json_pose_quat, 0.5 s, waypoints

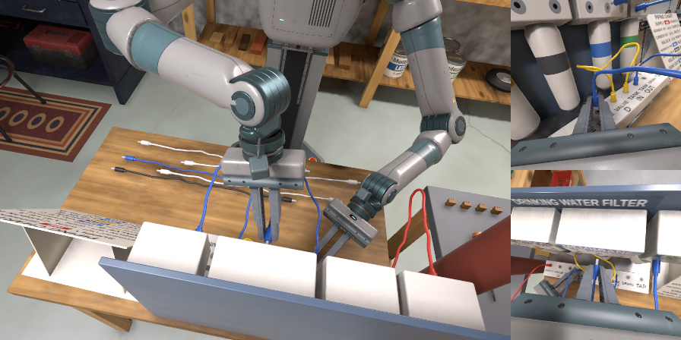R 762 -8 287, 33 19 -92, 0 -98 -20, 13. L 739 114 94, 77 -55 -33, -58 -81 0, 13. Base. Camera 1005 -24 800, -59 -5 -80, -17 98 6
{"right": {"position": [0.762, -0.008, 0.287], "rotation": [0.100, -0.981, 0.017, -0.166], "gripper": 0.013}, "left": {"position": [0.739, 0.114, 0.094], "rotation": [0.178, 0.777, -0.249, 0.551], "gripper": 0.013}, "base": [0.000, 0.000, 0.000]}

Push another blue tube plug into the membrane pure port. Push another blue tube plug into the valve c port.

{"right": {"position": [0.763, -0.008, 0.285], "rotation": [0.102, -0.980, 0.018, -0.167], "gripper": 0.000}, "left": {"position": [0.740, 0.113, 0.093], "rotation": [0.177, 0.777, -0.248, 0.551], "gripper": 0.000}}
